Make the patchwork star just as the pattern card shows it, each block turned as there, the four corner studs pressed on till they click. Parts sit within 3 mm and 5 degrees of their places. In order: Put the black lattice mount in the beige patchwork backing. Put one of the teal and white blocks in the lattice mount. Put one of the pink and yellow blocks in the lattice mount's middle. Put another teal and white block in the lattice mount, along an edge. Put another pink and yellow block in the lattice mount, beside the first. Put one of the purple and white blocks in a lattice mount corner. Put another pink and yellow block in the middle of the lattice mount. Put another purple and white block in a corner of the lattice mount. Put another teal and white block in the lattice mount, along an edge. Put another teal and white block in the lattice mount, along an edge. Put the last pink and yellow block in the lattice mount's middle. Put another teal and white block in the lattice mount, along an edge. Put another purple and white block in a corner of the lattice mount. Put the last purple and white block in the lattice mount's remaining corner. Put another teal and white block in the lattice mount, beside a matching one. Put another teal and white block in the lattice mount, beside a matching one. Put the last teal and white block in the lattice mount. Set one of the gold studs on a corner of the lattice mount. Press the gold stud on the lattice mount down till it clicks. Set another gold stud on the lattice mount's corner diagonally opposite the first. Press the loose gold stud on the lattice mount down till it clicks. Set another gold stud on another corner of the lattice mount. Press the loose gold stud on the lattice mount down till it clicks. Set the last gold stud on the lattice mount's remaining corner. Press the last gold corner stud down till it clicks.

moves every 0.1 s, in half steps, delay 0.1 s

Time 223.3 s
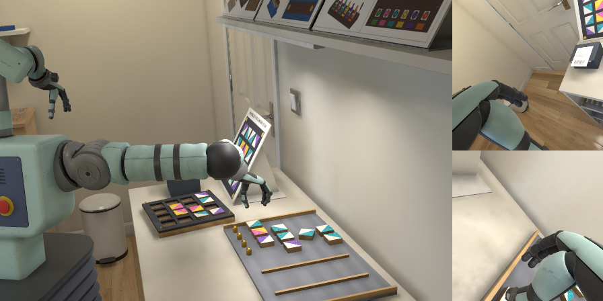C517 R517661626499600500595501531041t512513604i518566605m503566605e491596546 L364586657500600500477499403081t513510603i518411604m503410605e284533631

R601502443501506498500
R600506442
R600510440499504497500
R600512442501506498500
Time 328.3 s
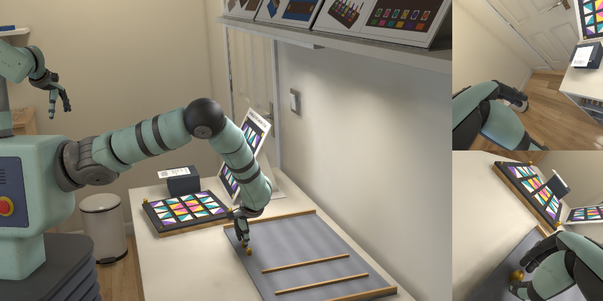C517 R500673591500600500467500594023t513521604i517557605m503557605e484571537 L364586658500600500477499403081t513510603i518411604m503410605e284533631

hold
hold
Rt500504500i501496500m500495500
hold
Rt500504500m500495500
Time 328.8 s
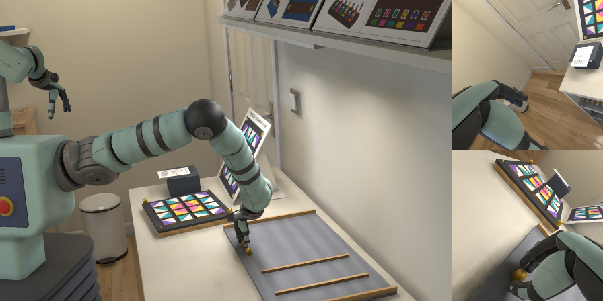C517 R500674591500600500467500594019t513523604i518555605m503555605e484571537 L364586657500600500477500403081t513510603i518411604m503410605e284533631

Rt500504500i500496500m500495500
Rm500495500
Rt499503500i500496500m500495500
Rt499499500i500496500m500494500
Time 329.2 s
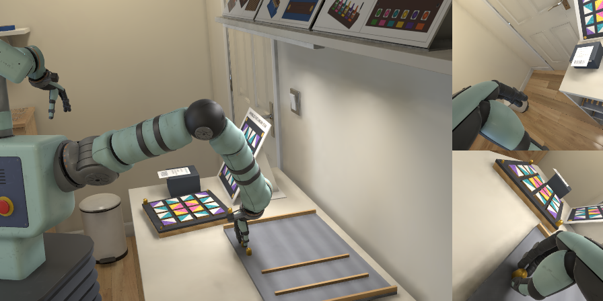C517 R500674591500600500467500594011t513527604i518551605m503549606e484571537 L364586657500600500477499403081t513510603i518411604m503410605e284533631

Rt500502499i500499499m500499499
Rt501507498i499498499m500499498
Rt501512496i499497498m500499498
R496486499t501511497i499495499m500497499
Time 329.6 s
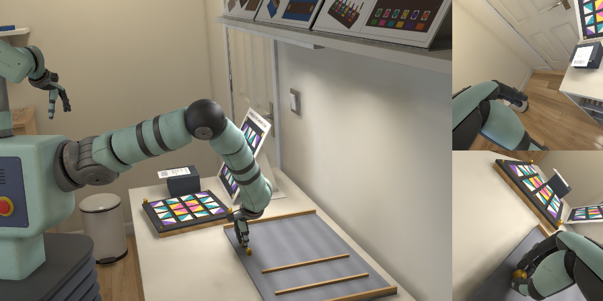C517 R500674591500600500467500594009t513527604i518550605m503548605e484571537 L364586657500600500477499403081t513510603i518411604m503410605e284533631

R496468499i500494498
R483454506500494500500t500505499i500496499m501497499
R456448519502484501500i500495498
R429454535501474503500
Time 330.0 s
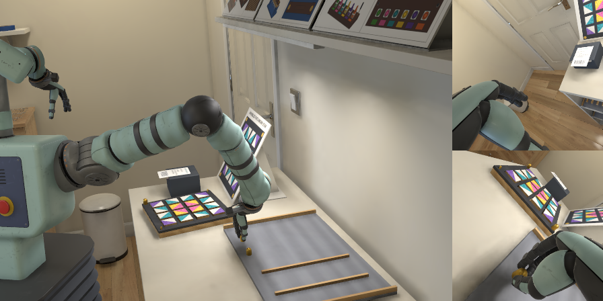C517 R498667593500600500463500593008t513528604i518550605m503548606e481566534 L364586657500600500477499403081t513510603i518411604m503410605e284533631

R405464547499466502500t500507498
R392474553500460500500t500509497i499495498m500497498
R389486556500458500500
R387496555499458502500
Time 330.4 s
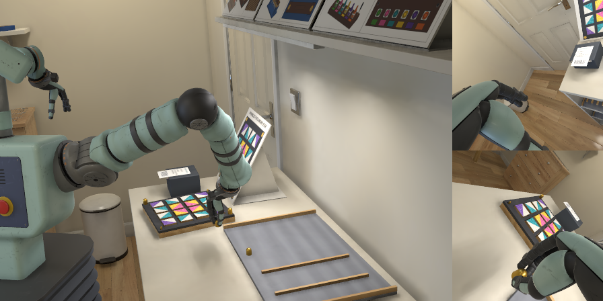C517 R477660603501600500440501580008t513528604i518550605m504548605e482565538 L364586658499600500477499403081t513510603i518411604m503410605e284533631

R387502555501458503500
R387508553501458503500
R389512554502458501500
R405514547502464501500e525576568
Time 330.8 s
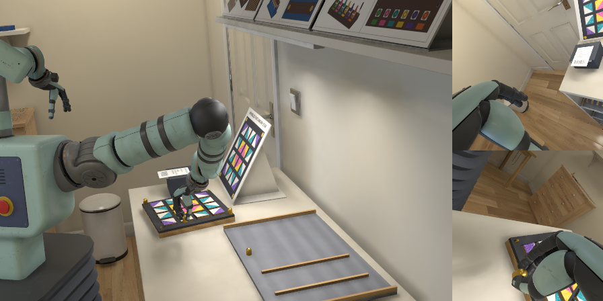C517 R452662616500600499417500556008t513528604i517550605m503548605e489580549 L364586657499600500477500403081t513510603i518411604m503410605e284533631

R429512535502474501500
R456506520501484498500
R481500505t500507498i500495499m500497499
Rt500505499i500496499
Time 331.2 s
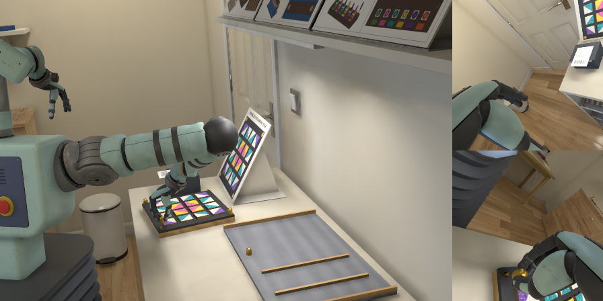C517 R439665623500600499409501541008t513528604i517550605m503548605e491587558 L364586658500600500477499403081t513510603i518411604m503410605e284533631

R499496497502500501500
hold
Rm500498499
R497500497
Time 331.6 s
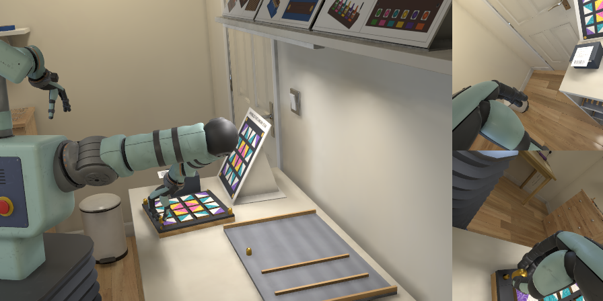C517 R439665623500600500409500541009t513528604i518550605m503548605e491587558 L364585657500600500477500403081t513510603i518411604m503410605e284533631

R495506492
R494508489
R497504492
R497502497
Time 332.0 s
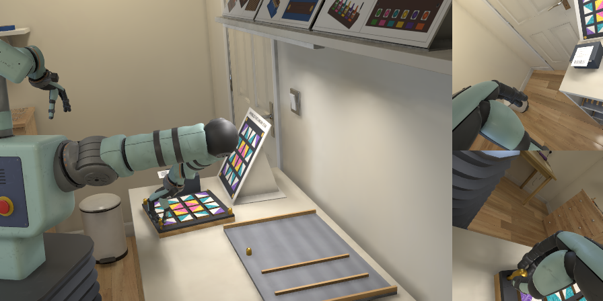C517 R439667621500600500409500541009t513528604i518550605m503548605e491588558 L364586657500600500477499403081t513510603i518411604m503410605e284533631

hold
hold
R498496499
hold
hold
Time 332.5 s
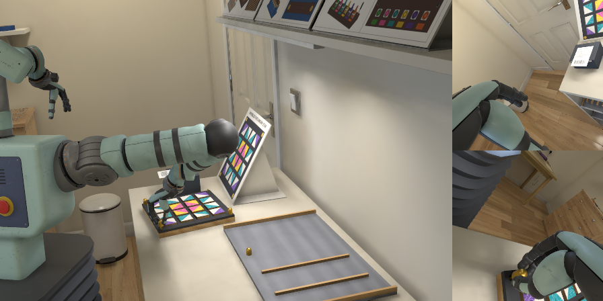C517 R439667621500600500409500541009t513528604i518550605m503548605e491588558 L364586657500600500477499403081t513510603i518411604m503410605e284533631

R499498497
R499502497499500502500
R498508499
R496508499
hold
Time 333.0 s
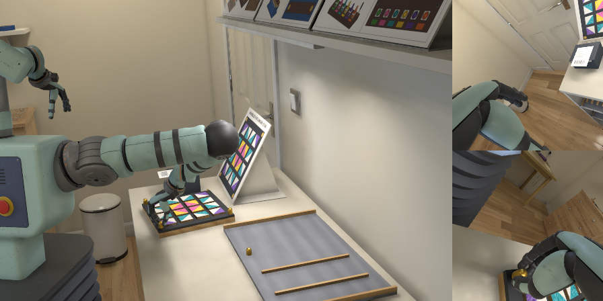C517 R439669621499600500409499541009t513528604i518550605m503548605e491589558 L364586657500600500477499403081t513510603i518411604m503410605e284533631

hold
hold
Rt500503499i500498500m500499500
Rt500501500i500500501m500499500
Rt500499500i500501500m500501500
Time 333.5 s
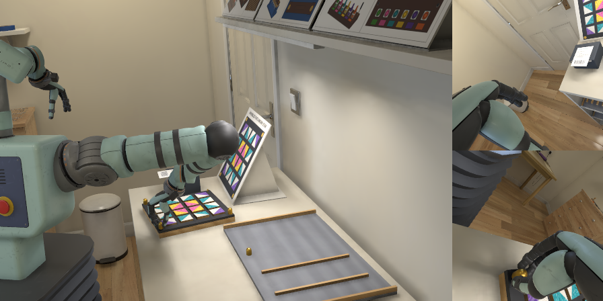C517 R438669621499600500409499541009t513527604i518550605m503548605e491589558 L364586657500600500477499403081t513510603i518411604m503410605e284533631

Rt500498500i500502499m500502499
Rt500498500i500502499m500502500
Rm500502500
hold
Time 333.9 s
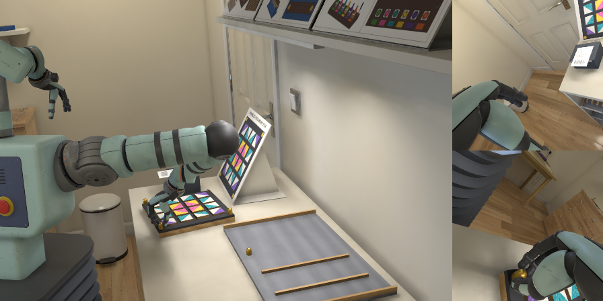C517 R438669621499600500409499541013t513525604i518552605m503550605e491589558 L364586657500600500477499403081t513510603i518411604m503410605e284533631

Rm500503500
R498494499501500498500
R498486499
R499482497499500497500m501501500
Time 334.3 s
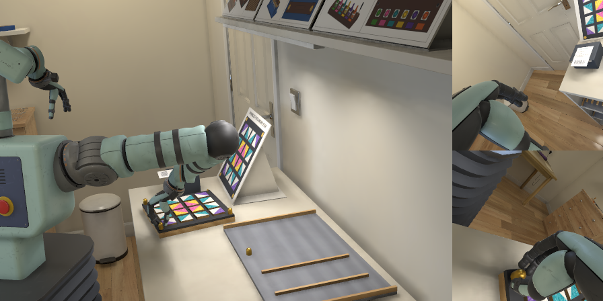C517 R439668621500600500409500541015t513525604i518553605m503553605e491589558 L364586657500600500477499403081t513510603i518411604m503410605e284533631

R501484498
R501488498i500501501
hold
hold
